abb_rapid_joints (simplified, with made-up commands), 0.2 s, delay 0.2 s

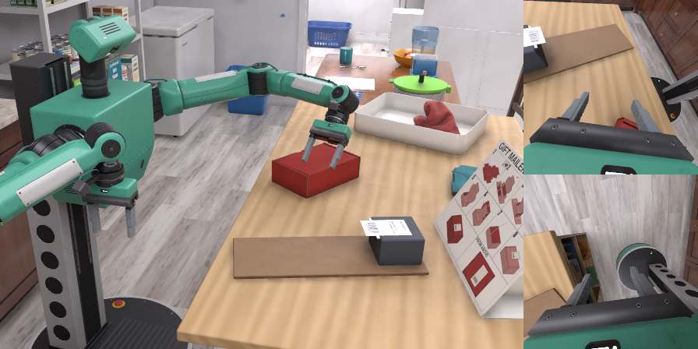R joints 147 91 -117 135 -68 111 -46, 327 -407 163, 0 0 -100, -100 -8 0, 72. L joints 98 40 -94 73 139 -79 -75, 672 160 142, -19 -68 -71, -97 26 0, 80. Torso joints 527. Base. Camera 976 -1408 838, -26 87 -42, 95 30 1
T_ROB_R: MoveAbsJ [147.4,90.6,-117.4,135.1,-68.1,111.2,-46.1], v10, fine, tool0;
T_ROB_R: g_MoveTo 71.5;
T_ROB_L: MoveAbsJ [98.2,39.5,-94.3,73.0,138.8,-79.3,-75.0], v10, fine, tool0;
T_ROB_L: g_MoveTo 79.9;
Set_torso [526.8];
Set_base [0.0,0.0,0.0];

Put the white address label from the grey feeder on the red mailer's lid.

T_ROB_R: MoveAbsJ [147.3,90.5,-117.4,135.1,-68.1,111.1,-46.0], v300, fine, tool0;
T_ROB_L: MoveAbsJ [98.2,39.5,-94.3,72.8,138.8,-79.4,-75.1], v100, fine, tool0;
Set_base [18.7,-122.8,7.7];
